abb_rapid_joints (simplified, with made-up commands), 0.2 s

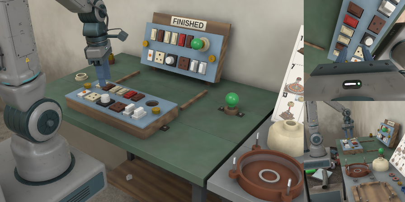R joints -4 -5 9 133 -4 52 75, 363 58 105, 3 -6 -100, -86 -50 0, 46. Torso joints 398. Camera -324 -735 565, 67 58 -47, 64 -77 -4
MoveAbsJ [-4.0,-5.2,9.2,132.6,-4.0,51.6,75.3], v10, fine, tool0;
g_MoveTo 46.4;
Set_torso [398.4];

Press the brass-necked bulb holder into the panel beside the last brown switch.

MoveAbsJ [-6.6,2.8,12.3,122.6,-5.0,54.3,81.6], v400, fine, tool0;
